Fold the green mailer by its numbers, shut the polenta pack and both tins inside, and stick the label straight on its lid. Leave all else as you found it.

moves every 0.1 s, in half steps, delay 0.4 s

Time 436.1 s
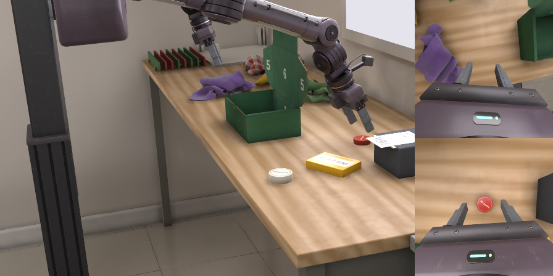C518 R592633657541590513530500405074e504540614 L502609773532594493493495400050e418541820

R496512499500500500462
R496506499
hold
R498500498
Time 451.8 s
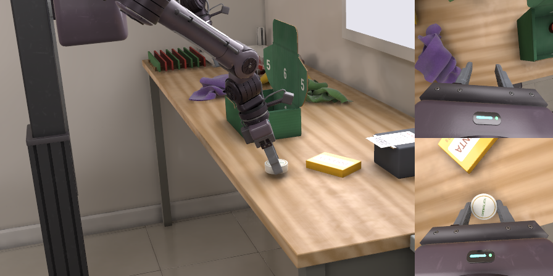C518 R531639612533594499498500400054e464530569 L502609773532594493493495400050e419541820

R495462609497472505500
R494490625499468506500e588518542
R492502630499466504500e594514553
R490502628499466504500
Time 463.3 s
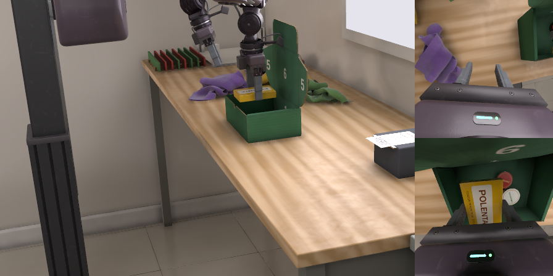C518 R526627715500600500521500402074e508535647 L502609774533594493493495400050e419540820

R498520500502500500514
R496508501
R498502498
R499498496
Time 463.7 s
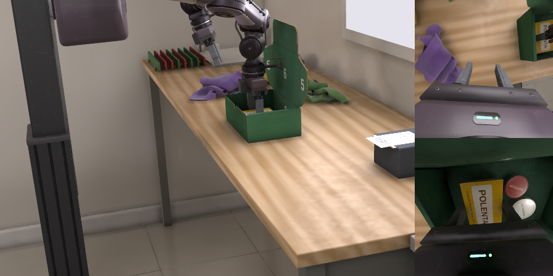C518 R526641715500600500521500402074e506541650 L502609773533594493493495400050e419541820

hold
hold
hold
hold
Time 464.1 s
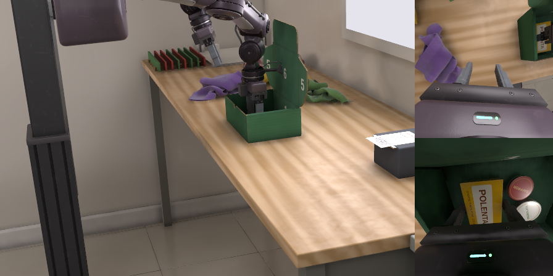C518 R526643715500600500521500402088e506543650 L502609774533594493493495400050e419541820

hold
hold
hold
R499500494
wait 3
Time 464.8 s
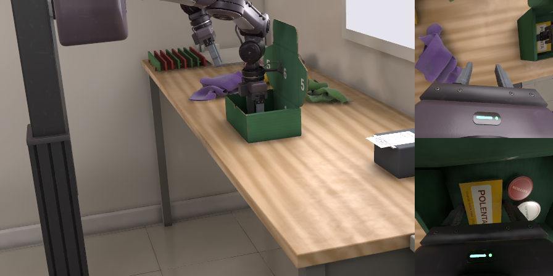C518 R526643715500600501521500402088e506543650 L502609773533594493493495400050e419541820

R493442497 L530476464490526481500
R491388496500498498500 L564454431479550465500
R492370489503494495500e517434462 L572444421476558460500
R496378478511484494489e515430442 L572442419476560458500
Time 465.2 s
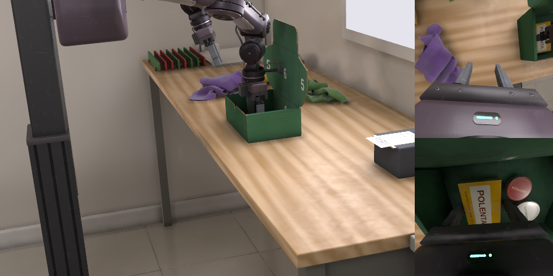C518 R526643715500600501521500402088e506543650 L502609773532594493493495400050e419541820

R507404460524466485500e506444393 L572440417473560456500
R512436447537448479480e488466343 L572440419473560456500
R515460438544442475500 L575442422476558458500
R515470438544440473489 L577448434476554460500
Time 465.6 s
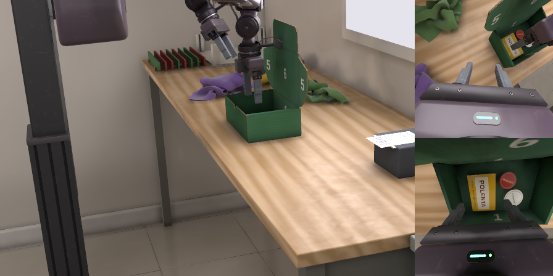C518 R525621714503600503525502403088e509533644 L515600760546582466457487411050e417541820

R515472442543440471500 L588468481482540469500
R511472443544440473491 L591494527488524482500
R509470441544438473500 L571504539495510493500
R509470441545438471491 L543506532500502498500
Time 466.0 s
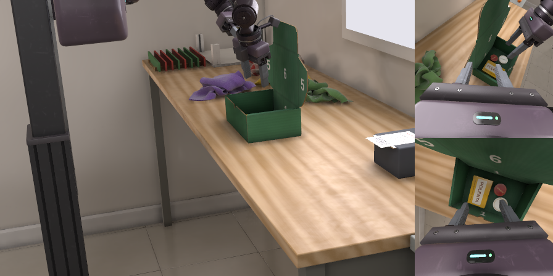C518 R528608702513593533561519423061e505525613 L531588743544556430419492442050e426547816

R507468440545440471500 L518504519
R511466439543442471491
R532456445540444474500e512492508
R557448458533452481500
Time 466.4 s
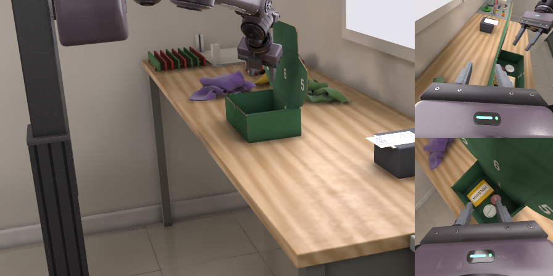C518 R531602689507574567592522467043e487527585 L549586746538546419410498456050e444548808

R587438487520472490500
R596444512508490498500
R571462529
R535488532
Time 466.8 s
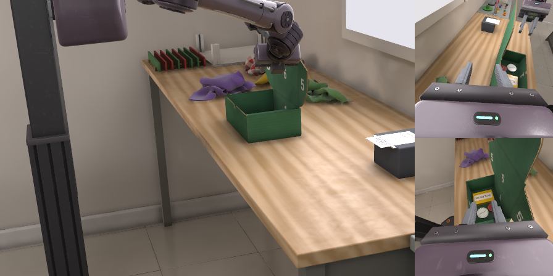C518 R539592675484548586599502517032e483526581 L550587748538546420410498456050e447547807

R510498520
hold
hold
hold
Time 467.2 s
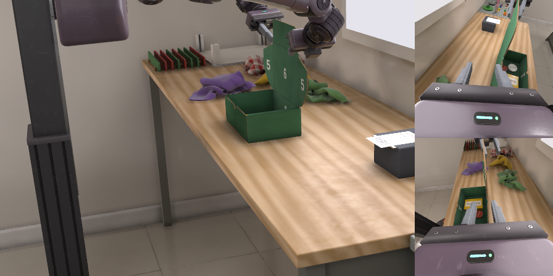C518 R555584679480545587598501521032e493525590 L551587748538546420410498456050e447547807

hold
hold
R496498503
R496498503
